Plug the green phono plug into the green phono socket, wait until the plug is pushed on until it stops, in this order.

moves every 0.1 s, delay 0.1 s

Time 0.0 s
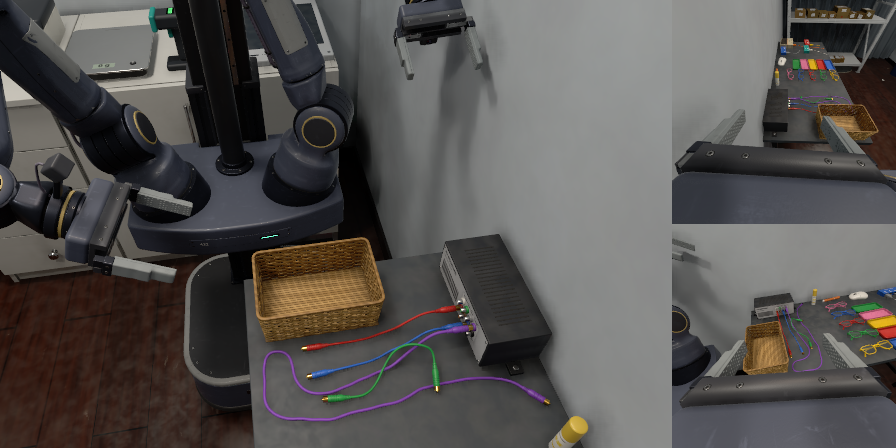C547 R449628362593538501502499400110e371571427 L548613445517543412402507484110e464572478

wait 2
R500500501 L500500501
Re505498501
R503500500500501500460
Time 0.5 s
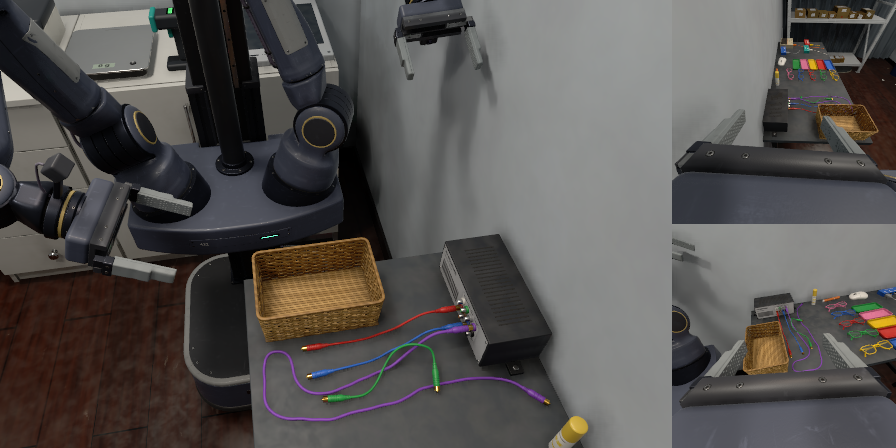C547 R449628362593538501502499400110e371571427 L548613446517543412402507484110e464572478

R512504499502505501460
R522509497504509502460
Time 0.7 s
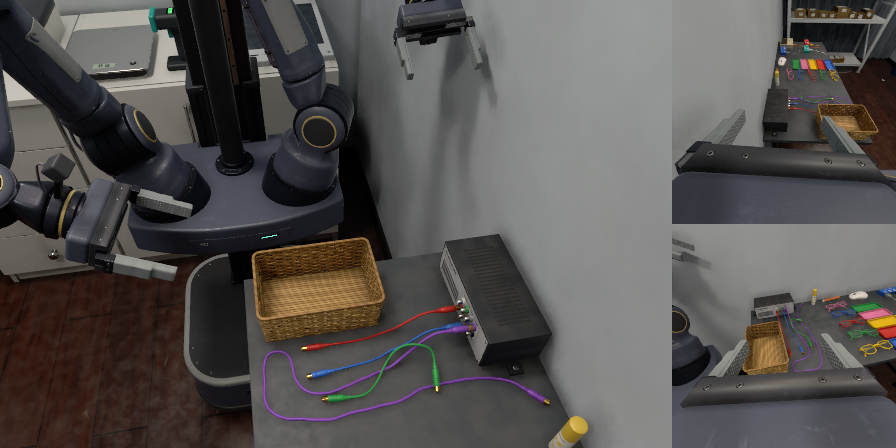C547 R450628362593538501501499400096e372570428 L548613446517543412402507484110e464572478

R532512496504513503460
R539515496505516504460
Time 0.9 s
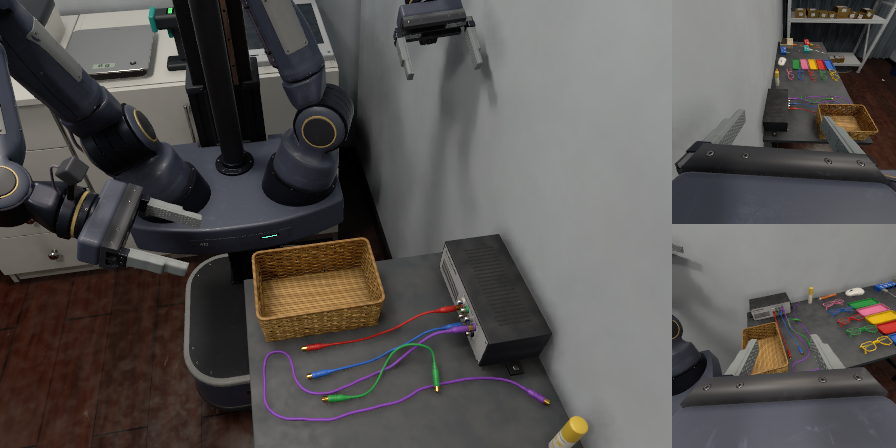C547 R454630362592539496495502400067e373570427 L548613446517543412402507484110e464572478

R540516496506517504473
R540516495506517504500
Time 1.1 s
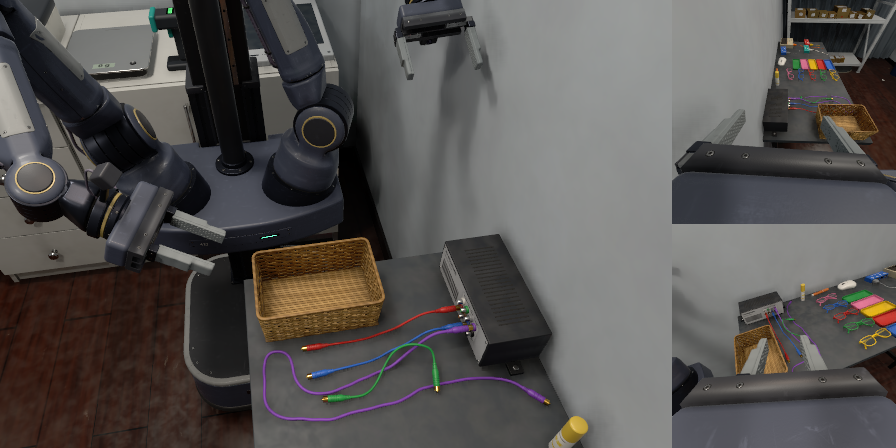C547 R465634360589543485480507402031e376570425 L548613446517543412402507484110e464572478

R540516495506518504500
R539516495506517504500
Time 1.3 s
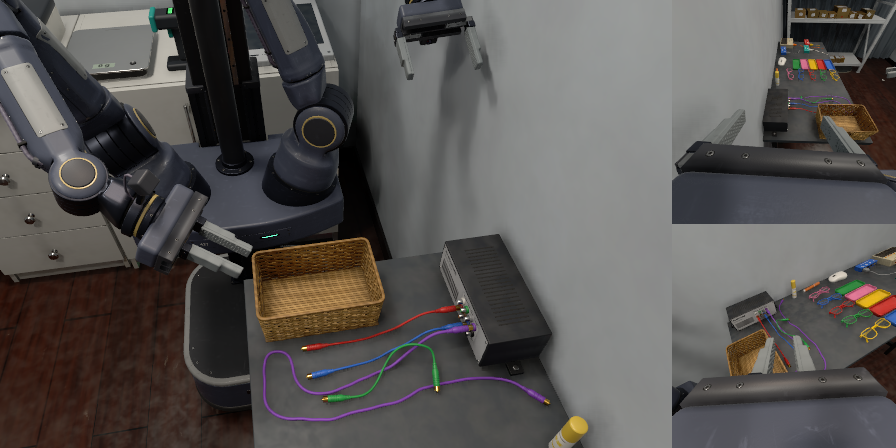C547 R471637359586546478471510405026e378570423 L548613446517543412402507484110e464572478

R539517495506517504500
R538516495506517504500
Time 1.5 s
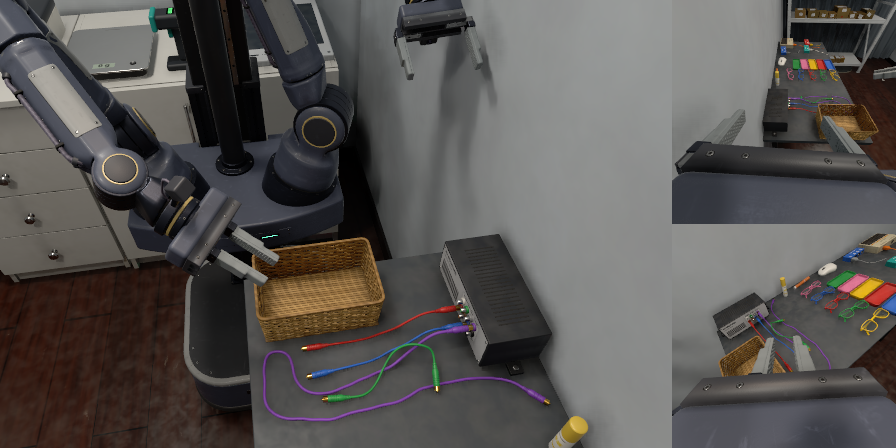C547 R480641358581549470458513410026e383570420 L548613446517543412402507484110e464572478

R538516496506517503500e545500494
R539516496505518503500e549502496
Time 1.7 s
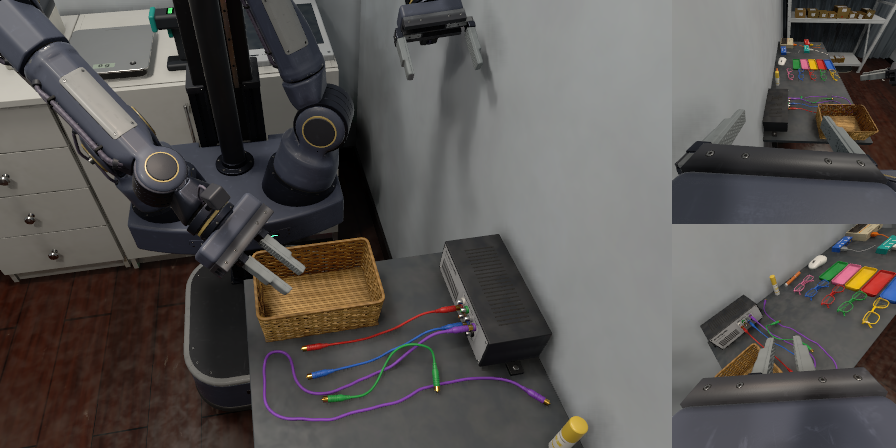C547 R490645356574554461445517418026e396570416 L548613446517543412402507484110e464572478

R538517496506518504500
R538516494506518504500
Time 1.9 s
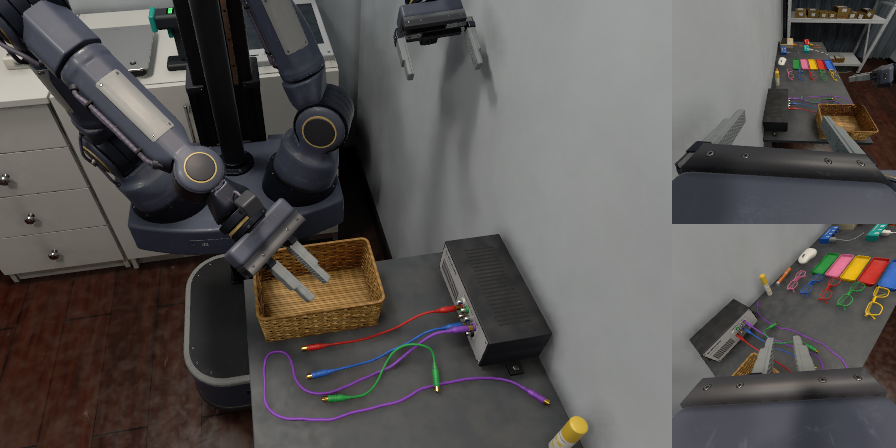C547 R497649356569557455436518425026e401571415 L548613446517543412402507484110e464572478

R536518495506517504500
R537518496506517504500
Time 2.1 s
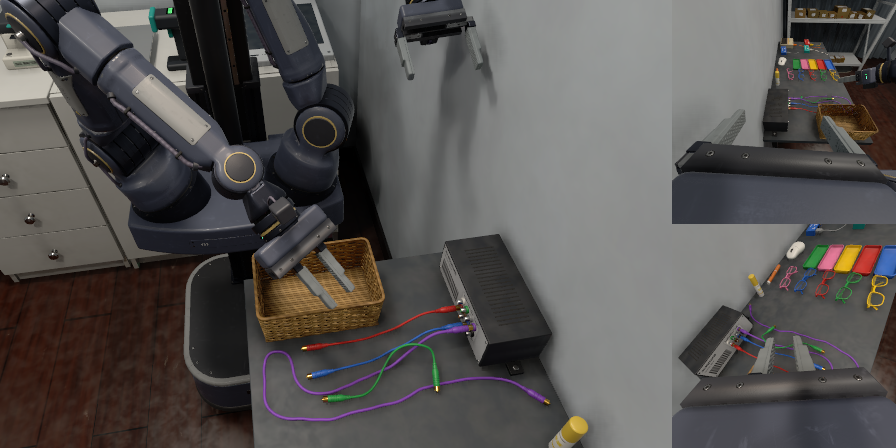C547 R507653354558563448424519438026e416575411 L548613446517543412402507484110e464572478

R536518497506517504500
R535519496506517504500
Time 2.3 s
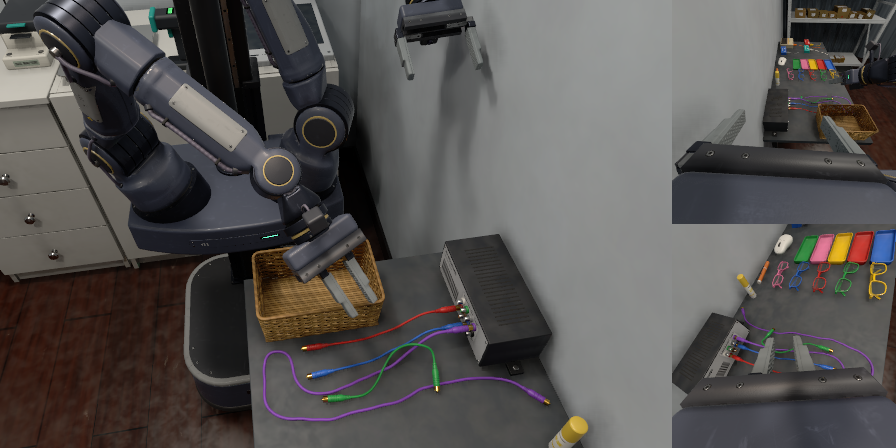C547 R513656353552566445418520446026e421577410 L549613446517543412402507484110e464572478

R534519496505517503500
R533520496505517503500 L499499500
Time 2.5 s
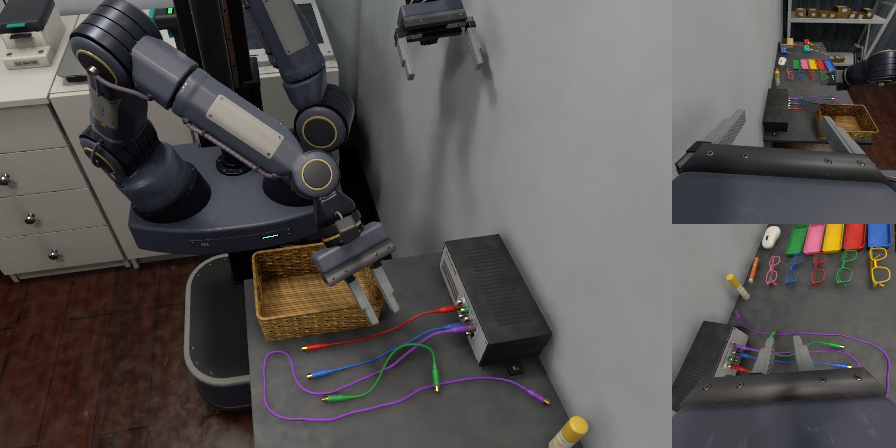C547 R523662352540571442410519461026e436586407 L549613446517543412402507484110e464572478

R532521497506516503500
R530522496506516504500
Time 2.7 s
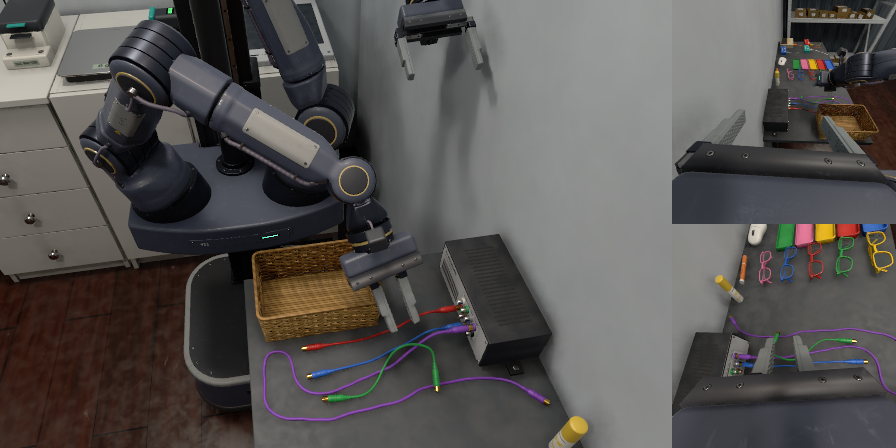C547 R528665351533573441406518471026e441590407 L549613446517543412402507484110e464572478

R527525495505516504500
R521526494505515503500
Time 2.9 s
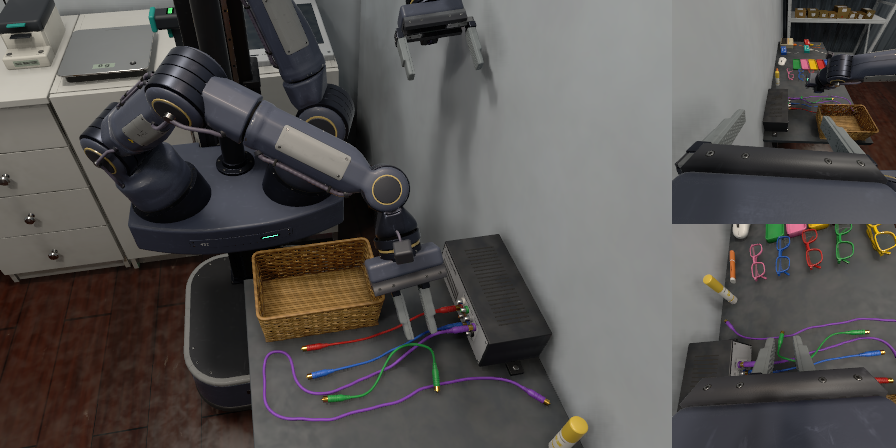C547 R535670350523577441403516483026e451599406 L549613445517544412402507484110e464572478

R511523494504511502500
R503517494502507501500
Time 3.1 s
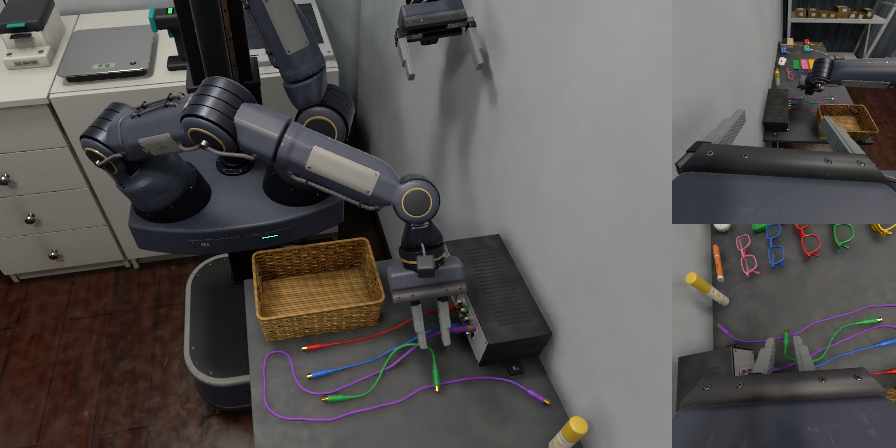C547 R540677349514581442401514495026e460611406 L549613445517544412402507484110e464572478

R500508497500504500500
hold
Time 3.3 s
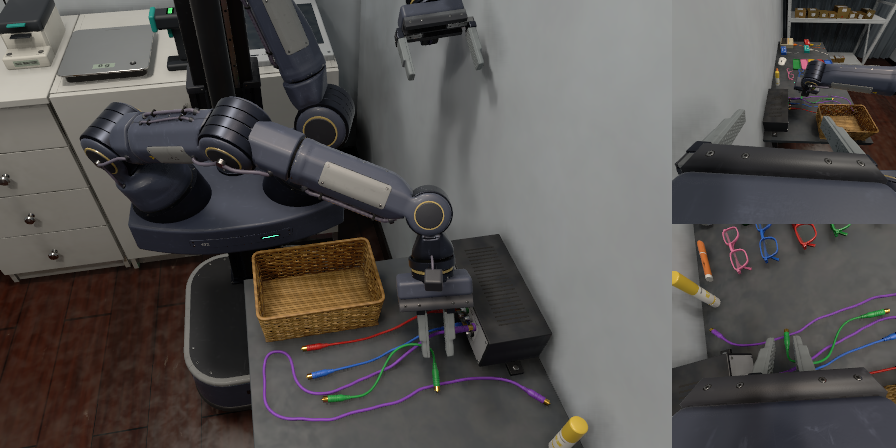C547 R541681347510582443401513501026e463617406 L549613445517544412402507484110e464572478

hold
hold
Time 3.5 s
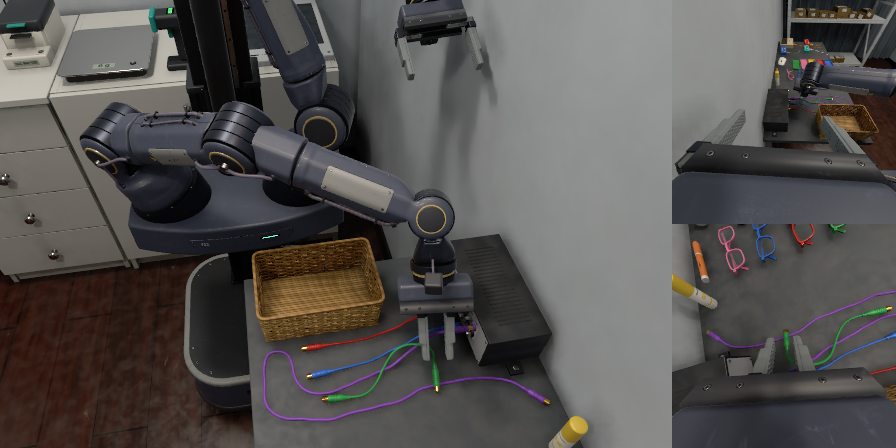C547 R541682347509582443401513503026e464618406 L549613445517543412402507484110e464572478

R499499500
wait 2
R498498500
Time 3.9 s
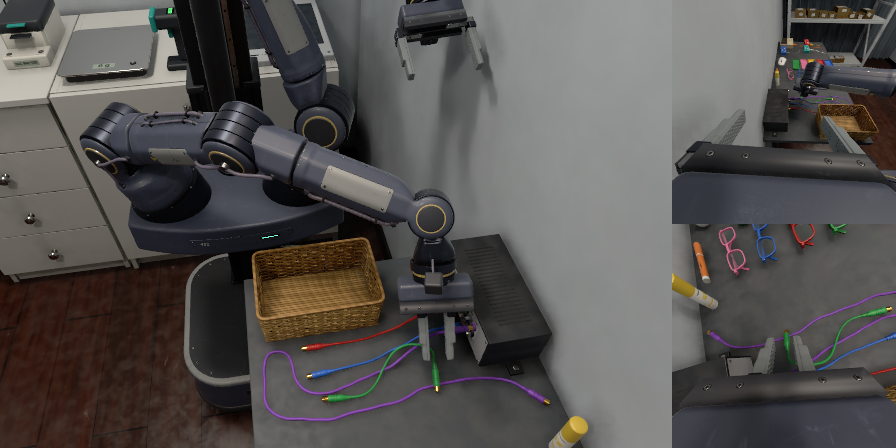C547 R541682347509582443401513503026e464618406 L549613445517543412402507484110e464572478

hold
hold
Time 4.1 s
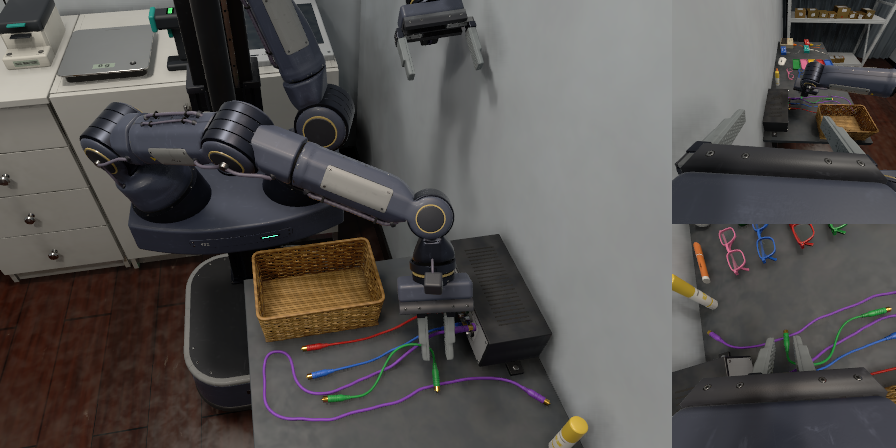C547 R541681347509582443401513503026e463618406 L549613445517543412402507484110e464572478

hold
R500507498
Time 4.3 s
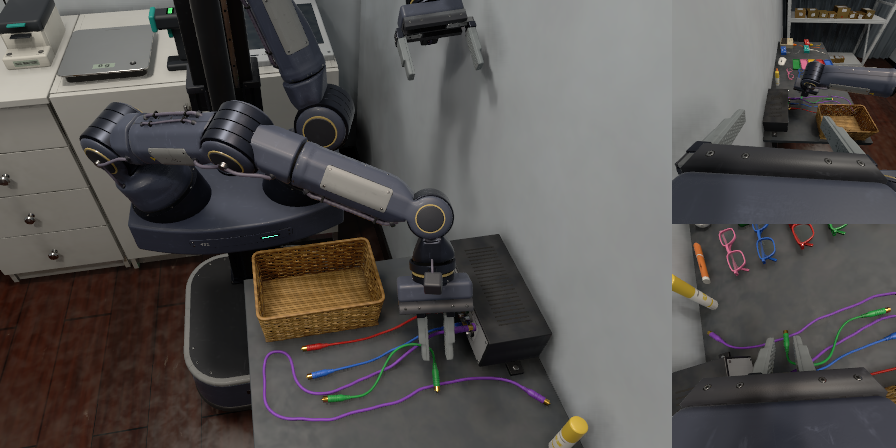C547 R541681347509582443401513503026e463618406 L549613445517543412402507484110e464572478

R501516495
R501522493
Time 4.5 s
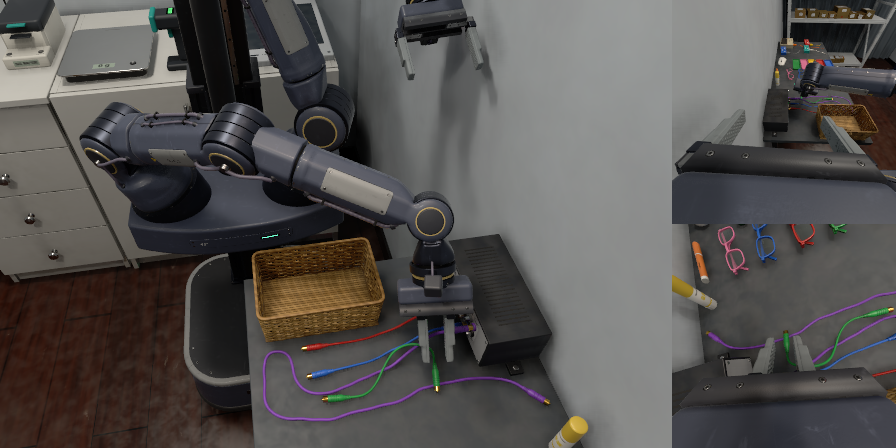C547 R541684346509582443401513503026e464619406 L549613445517543412402507484110e464572478

R500521494500500499500
R500516495
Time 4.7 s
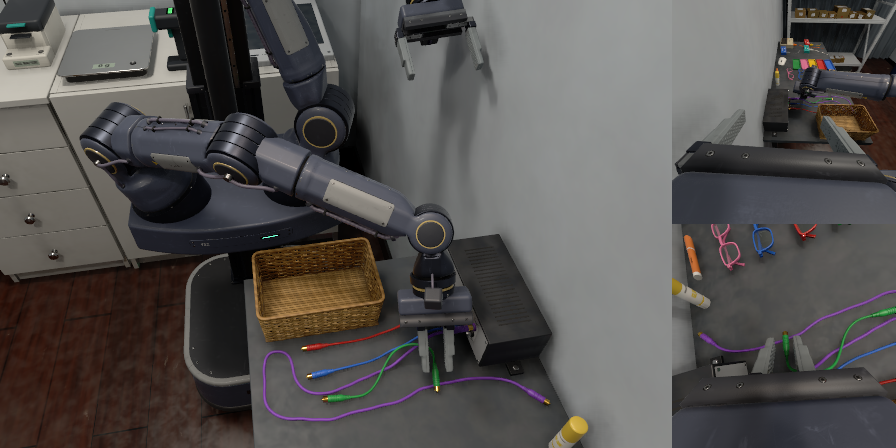C547 R542689345509582443401513503026e465622405 L549613445517543412402507484110e464572478

R499511496
R500505498
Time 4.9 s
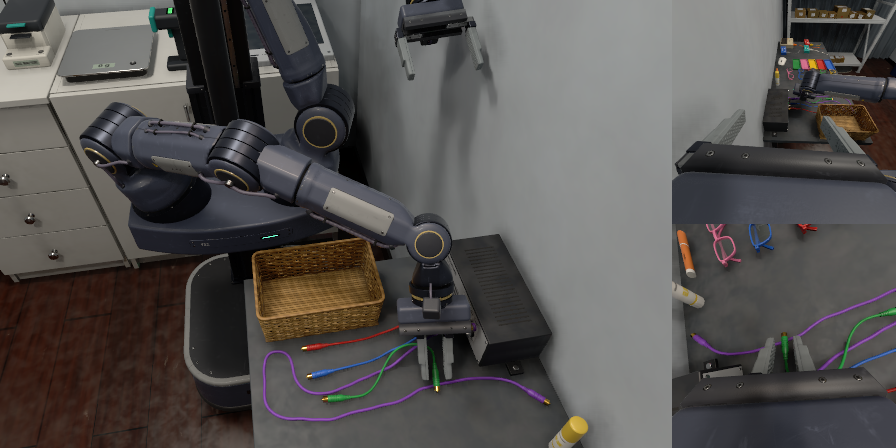C547 R542693343509582443401513503026e465626404 L549613445517544412402507484110e464572478

hold
hold
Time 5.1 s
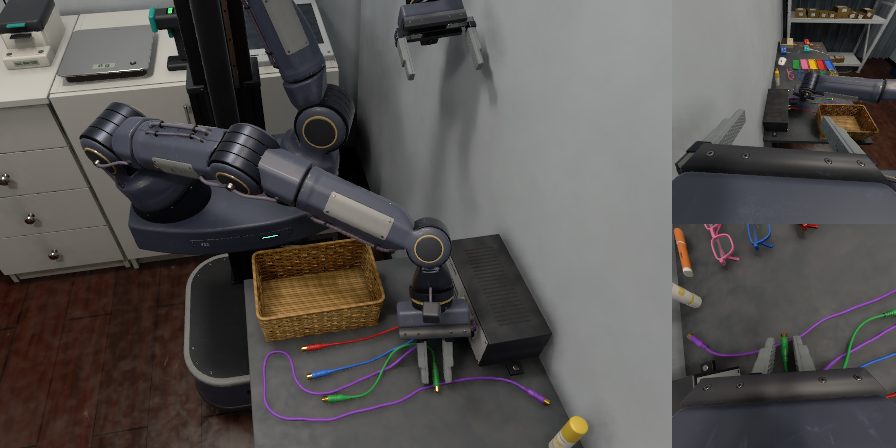C547 R542693343509582443401513503026e465626404 L549613445517543412402507484110e464572478

R499499501500499500474
R499499501
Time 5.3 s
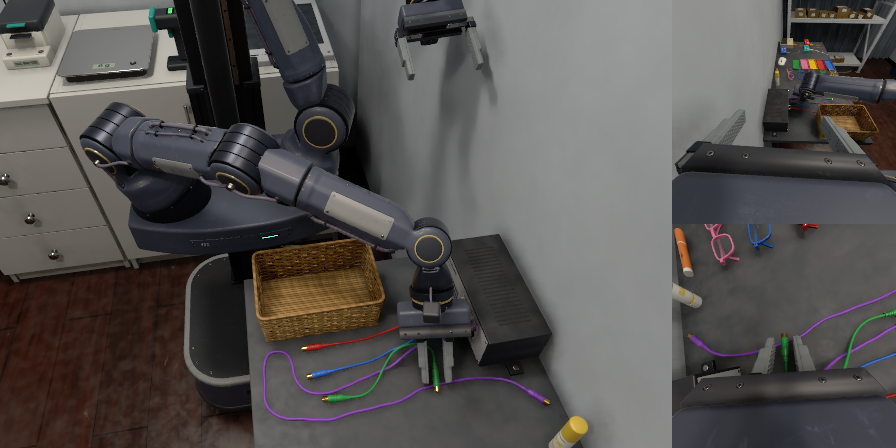C547 R542693343510582443401513503026e465626404 L549613445517543412402507484110e464572478

hold
hold
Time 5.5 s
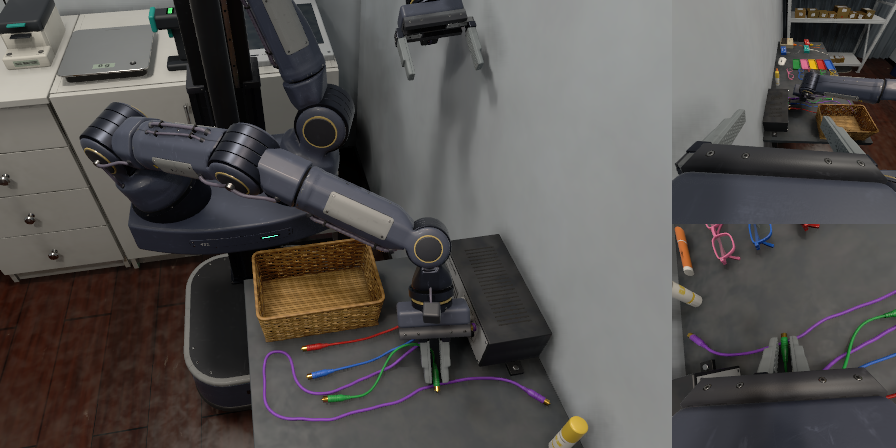C547 R542693343510582443401513502011e465626403 L549613445517543412402507484110e464572478

hold
hold
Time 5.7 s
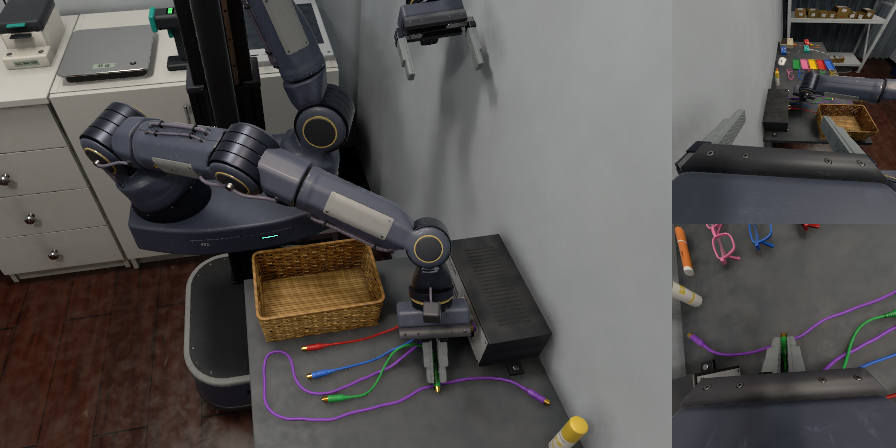C547 R542693343510582443401513502009e465626403 L549613445517543412402507484110e464572478

hold
hold
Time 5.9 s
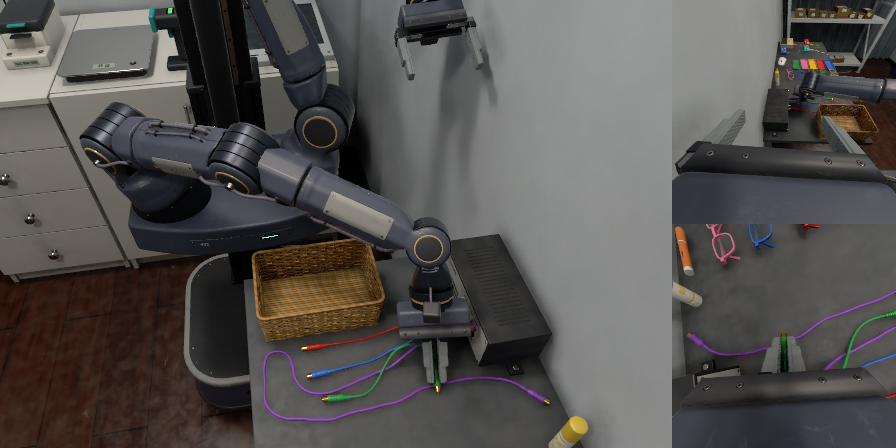C547 R542693343510582443401513502010e465626403 L549613445517543412402507484110e464572478

R499486501499499499500
R499471501499497499500
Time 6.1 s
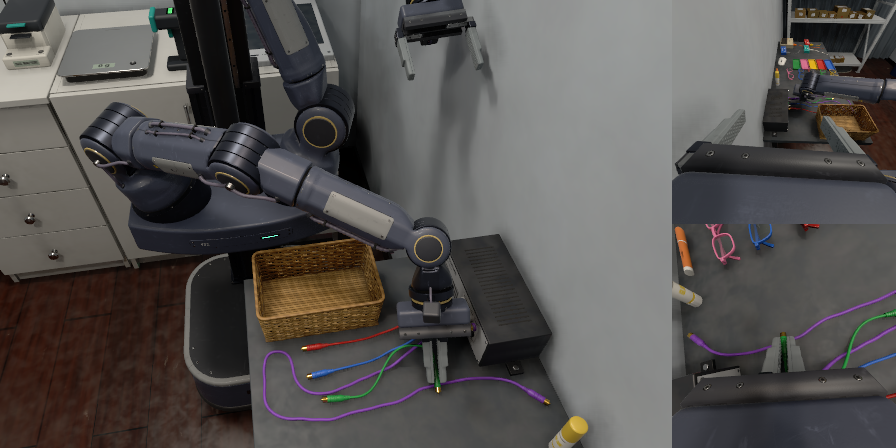C547 R542691343511581443401514501010e465624403 L549613445517544412402507484110e464572478

R499460503499492499500e488469502
R499457505498488498500
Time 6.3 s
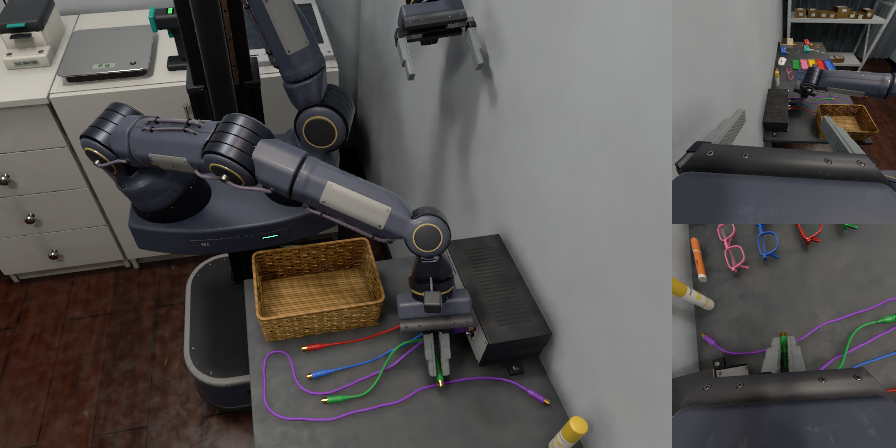C547 R542683343514581443401514496010e462618404 L549613445517543412402507484110e464572478

R500461507498485497500
R500471508498483496500
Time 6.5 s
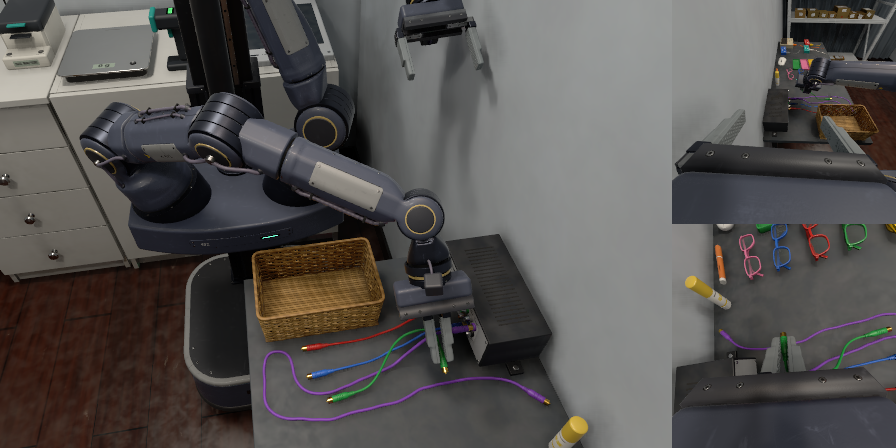C547 R542674345522579443403516485010e457610403 L549613445517543412402507484110e464572478

R500478509498482496500
R499483509497482496500
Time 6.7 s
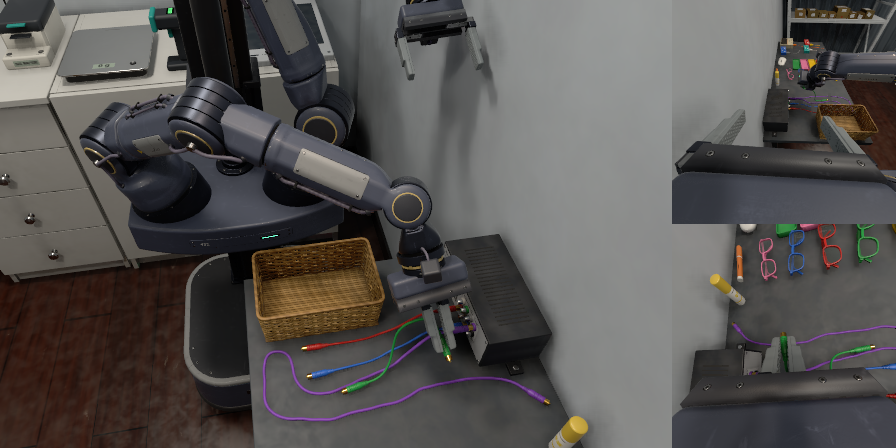C547 R542670346530578445405518474010e454606403 L549613445517543412402507484110e464572478

R500488509497482496500
R500489510498482496500
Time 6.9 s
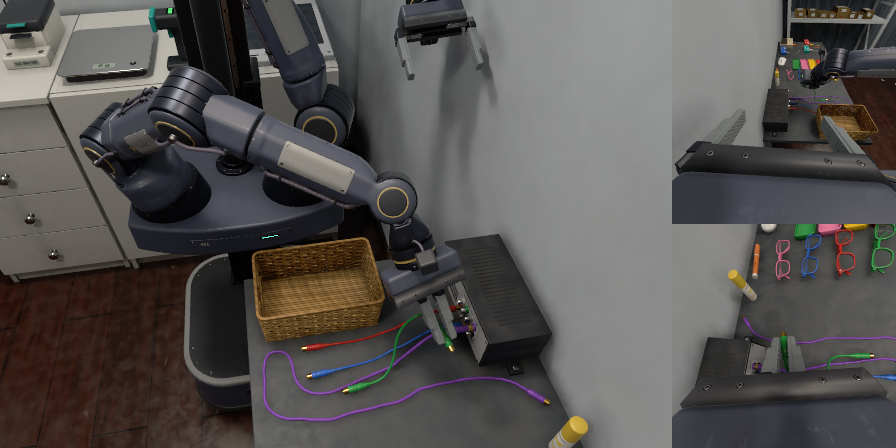C547 R543667348539576448410520461010e449601401 L549613445517543412402507484110e464572478

R500491511499483496500
R499492510498483496500
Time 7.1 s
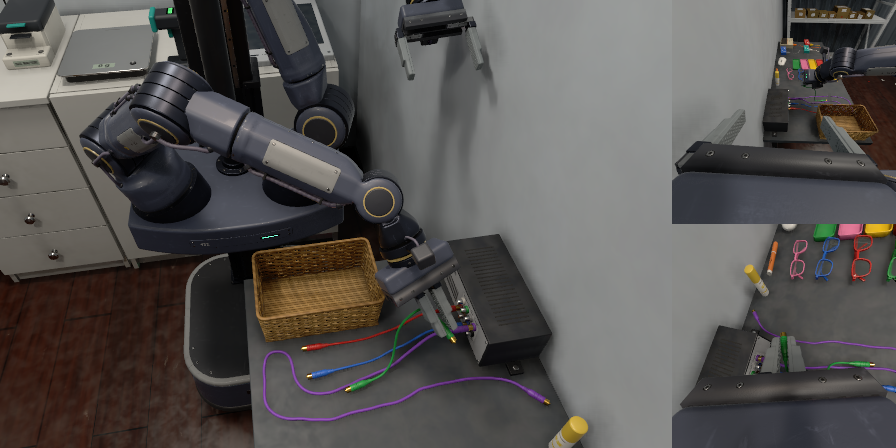C547 R543665350548574452416522450010e444598399 L549613445517543412402507484110e464572478

R499494511498482496500
R500495511499482495500
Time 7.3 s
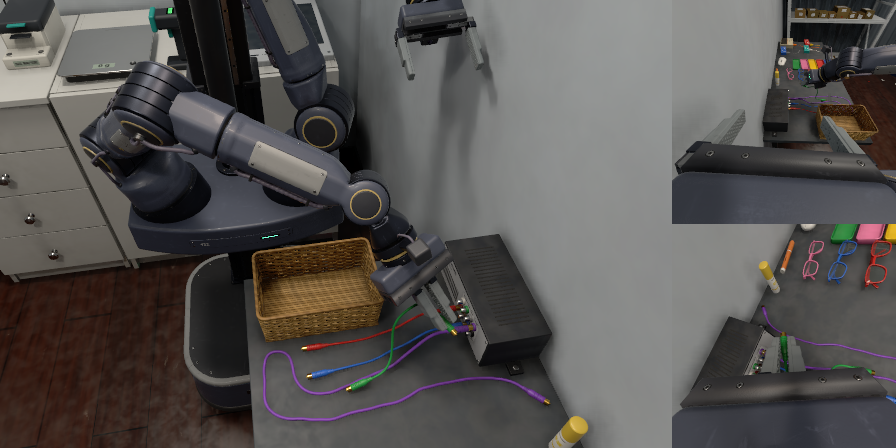C547 R543664353556571458425523439010e440596397 L549613445517543412402507484110e464572478

R500497511499482495500
R499498511500482495500
